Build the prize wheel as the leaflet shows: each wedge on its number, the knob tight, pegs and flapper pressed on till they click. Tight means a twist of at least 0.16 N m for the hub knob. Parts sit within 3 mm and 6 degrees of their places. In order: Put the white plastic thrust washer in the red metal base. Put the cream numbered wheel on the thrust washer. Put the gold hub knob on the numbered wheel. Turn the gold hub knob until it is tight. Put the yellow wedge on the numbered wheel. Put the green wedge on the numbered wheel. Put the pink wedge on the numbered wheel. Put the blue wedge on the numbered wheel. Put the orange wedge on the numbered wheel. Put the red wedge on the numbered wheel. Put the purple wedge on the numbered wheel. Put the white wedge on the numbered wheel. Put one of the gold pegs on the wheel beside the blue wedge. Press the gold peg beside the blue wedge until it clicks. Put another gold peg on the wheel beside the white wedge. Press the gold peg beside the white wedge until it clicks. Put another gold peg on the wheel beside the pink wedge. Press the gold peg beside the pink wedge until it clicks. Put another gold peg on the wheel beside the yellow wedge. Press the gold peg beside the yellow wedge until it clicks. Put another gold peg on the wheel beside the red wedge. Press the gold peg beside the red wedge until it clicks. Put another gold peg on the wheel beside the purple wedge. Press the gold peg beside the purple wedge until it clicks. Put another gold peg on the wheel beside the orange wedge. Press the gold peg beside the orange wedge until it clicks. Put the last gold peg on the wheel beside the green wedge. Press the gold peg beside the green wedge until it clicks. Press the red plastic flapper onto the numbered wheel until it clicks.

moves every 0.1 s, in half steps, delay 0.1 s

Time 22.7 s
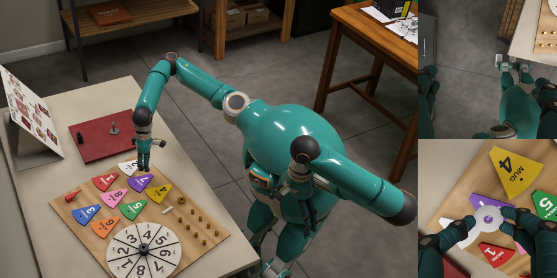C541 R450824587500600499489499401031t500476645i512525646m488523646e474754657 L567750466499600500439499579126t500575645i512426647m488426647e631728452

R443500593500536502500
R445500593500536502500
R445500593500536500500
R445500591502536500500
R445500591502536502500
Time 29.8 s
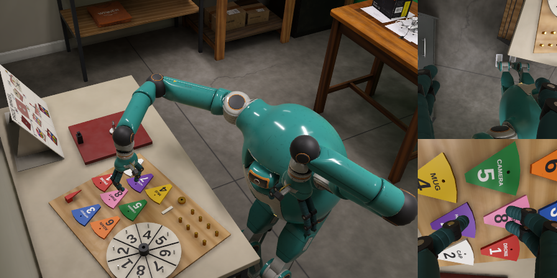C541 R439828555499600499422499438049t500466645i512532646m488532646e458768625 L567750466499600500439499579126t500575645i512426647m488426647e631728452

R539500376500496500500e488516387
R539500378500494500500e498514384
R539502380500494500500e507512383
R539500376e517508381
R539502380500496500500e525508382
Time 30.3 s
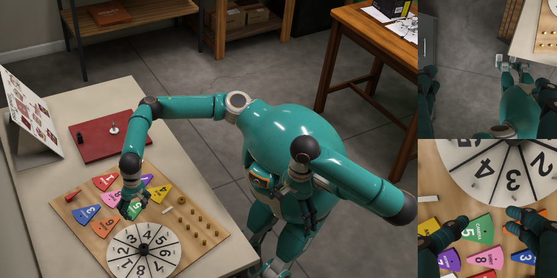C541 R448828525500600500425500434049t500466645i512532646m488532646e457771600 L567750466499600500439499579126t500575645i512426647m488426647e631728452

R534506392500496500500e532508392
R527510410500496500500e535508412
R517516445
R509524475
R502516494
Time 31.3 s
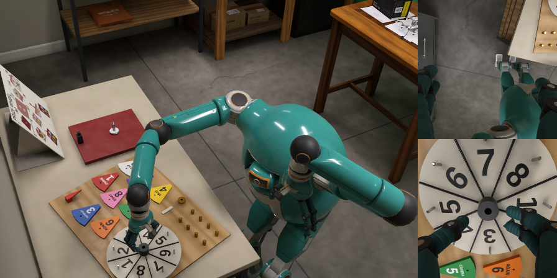C541 R457832499500600500427500432049t500466645i512532646m488532646e465774573 L567750466499600500439499579126t500575645i512426647m488426647e631728452

R498518500
R498534500498500502500
R500544498
R502540498
R500526500
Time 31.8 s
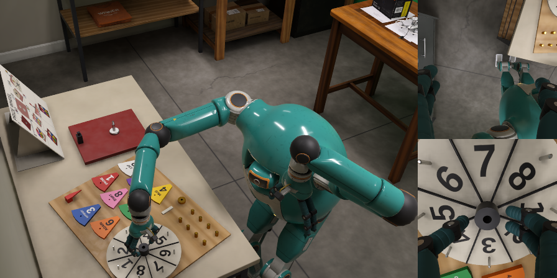C541 R457840499499600499427499432049t500466645i512532646m488532646e465778574 L567750466499600500439499579126t500575645i512426647m488426647e631728452

hold
R500504500
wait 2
Rt500504500i500496500m500497500
Rt500505500m500496500
Ri500496500
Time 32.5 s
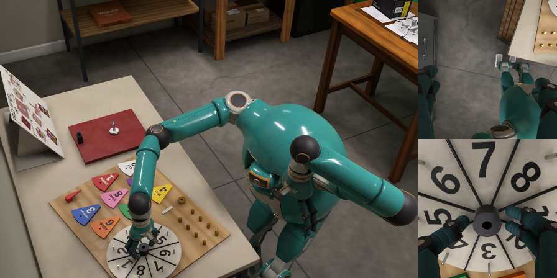C541 R457842499499600499427499432044t500469645i512530646m488530646e466780573 L567750466499600500439499579126t500575645i512426647m488426647e631728452

Rt500505500i500496500m500496500
Rt500505500i500496500m500496500
Rt500505500i500496500m500496500
Rt500505500i500496500m500496500
Rt500499500i500496500m500496500
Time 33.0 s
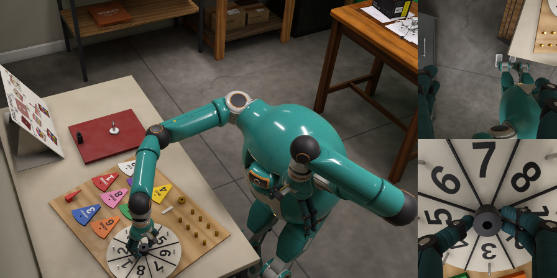C541 R457842499499600499427499432033t500475646i512525646m488525646e466780574 L567750466499600500439499579126t500575645i512426647m488426647e631728452

Ri500496501m500496501
Ri500496501m500496501
Ri500495500m500496500
Rt500501500i500499500m500499500
Rt500511497i500492497m500493497
Rt500521493i500486495m500486495
Rt500527489i500480492m500480492
Ri500480492
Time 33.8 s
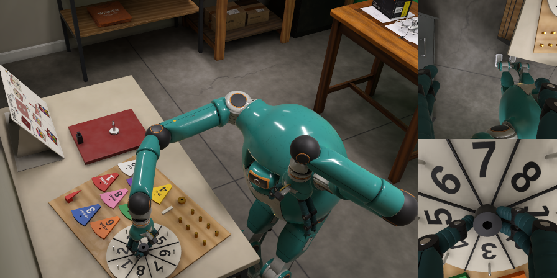C541 R457842499499600499427499432026t500476645i512519646m488520646e466780573 L567750466499600500439499579126t500575645i512426647m488426647e631728452

Rt500525489i500479492m500479492
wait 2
R500486500
R498468502
R496440508
R495420518e489454521
R486414541498502500500e480450543
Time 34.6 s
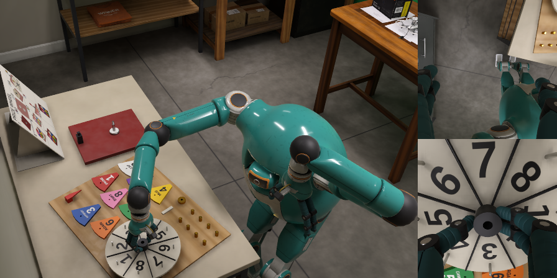C541 R456834500499600499427499432026t500477645i512519646m488519646e465777575 L567750466499600500439499579126t500575645i512426647m488426647e631728452

R480426567e474460568
R473446588500504500500e473472584
R469466598502504500500e475482592
R468482602502504498500e481488597
R468494604502506498500e488492601
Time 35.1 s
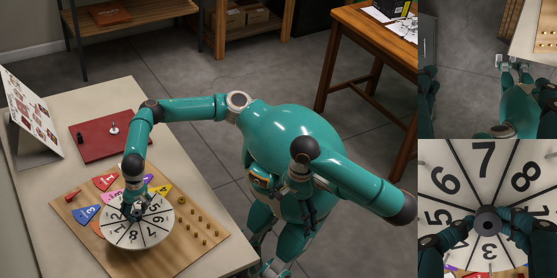C541 R450819521499600498425498434026t500477645i512519646m488519646e458767593 L567750466499600500439499579126t500575645i512426647m488426647e631728452

R466494604500506500500e493492599
R468500606500506500500e502490602
R468496604500504500500
R468496604502504500500
R470502606502506498500
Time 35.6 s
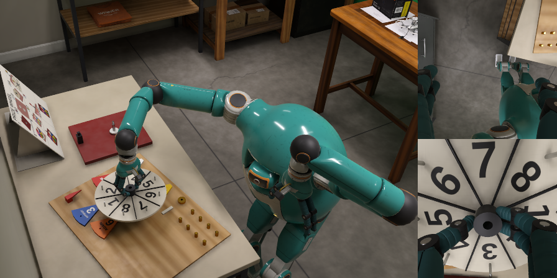C541 R440819552499600498422498438026t500477645i512519646m488519646e458764625 L567750466499600500439499579126t500575645i512426647m488426647e631728452

R468498604500506500500
R468496604500506500500
R468498604
R468498606502504500500
R468498604502506500500
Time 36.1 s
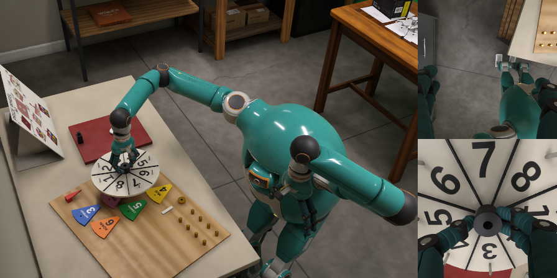C541 R432819577499600498419498441026t500477645i512519646m488519646e465761643 L567750466499600500439499579126t500575645i512426647m488426647e631728452

R468496604502506500500
R468496606500506500500
R468498604500506500500
R468498604500506500500
R468498606502504500500
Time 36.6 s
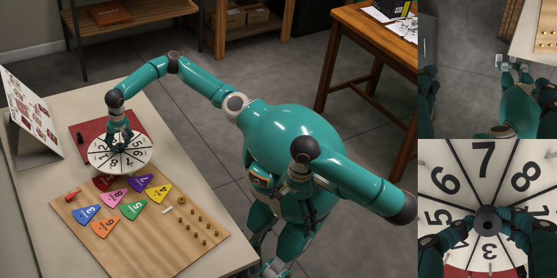C541 R422819608499600498416498446026t500477645i512519646m488519646e477754660 L567750466499600500439499579126t500575645i512426647m488426647e631728452

R470498604502504500500
R470498604500506500500
R468496604500506502500
R468496606500506502500
R470498602
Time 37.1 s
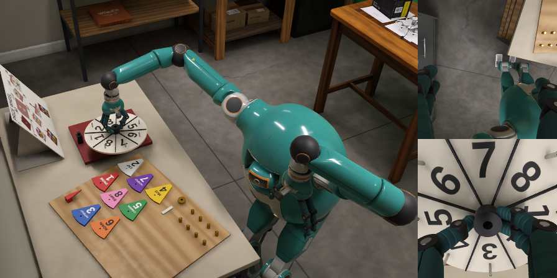C541 R414819634498600499413498450026t500477645i512519646m488519646e482751665 L567750466499600500439499579126t500575645i512426647m488426647e631728452

R471498596502502500500
R475500586502502500500
R483504559
R490508535500502500500
R495504512
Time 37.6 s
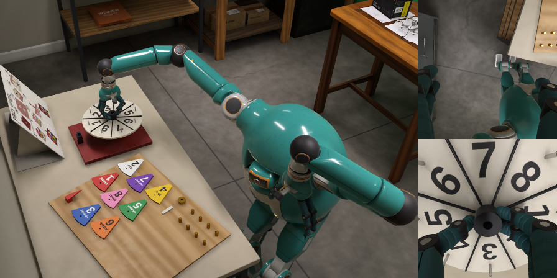C541 R408820655499600499412498452026t500477645i512519646m488519646e482751665 L567750466499600500439499579126t500575645i512426647m488426647e631728452

hold
hold
hold
R500500500
R500504500
R500510500
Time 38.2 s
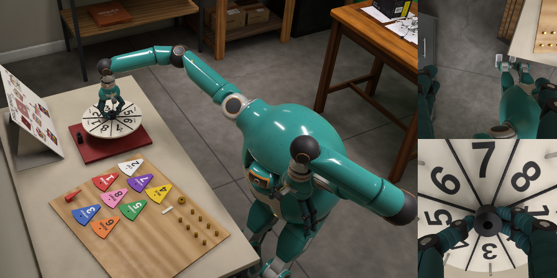C541 R407820656498600499412498452026t500477645i512519646m488519646e482752665 L567750466499600500439499579126t500575645i512426647m488426647e631728452

R500510500
R500510500
R502508500
R502510500
R500510500
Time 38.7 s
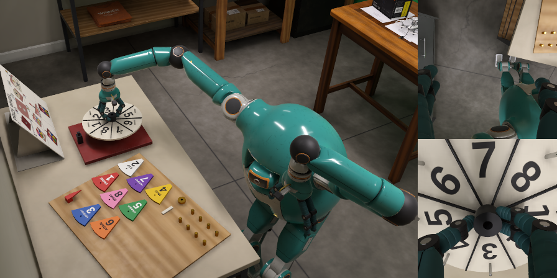C541 R407823656499600499412498452026t500477645i512519646m488519646e481753665 L567750466499600500439499579126t500575645i512426647m488426647e631728452

R500510498
R500508498
R500508500
R500510500
R500510500500502502500
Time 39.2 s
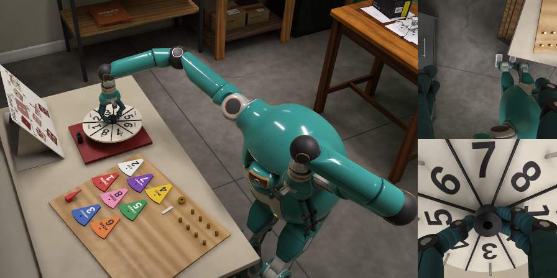C541 R407827656498600499412498452026t500477645i512519646m488519646e481754665 L567750466499600500439499579126t500575645i512426647m488426647e631728452

R502510498
R500510498
R500512500
R500508500
R500508498
